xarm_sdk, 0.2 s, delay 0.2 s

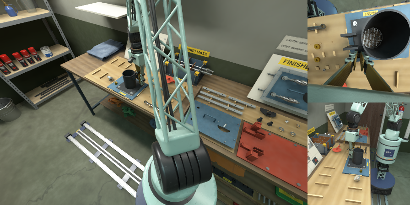R 533 -451 54, -5 2 -100, 97 -25 -5, 12. Base. Camera 24 145 678, 37 -56 -74, -83 -55 0
arm.set_servo_cartesian([533.4, -451.3, 54.2, -177.0, -0.4, 75.3])
arm.set_gripper_position(56)
base.move(0.0, 0.0, 0.0)

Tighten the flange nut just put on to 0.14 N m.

arm.set_servo_cartesian([533.4, -451.3, 54.3, -177.6, 1.7, 36.5])
arm.set_gripper_position(0)
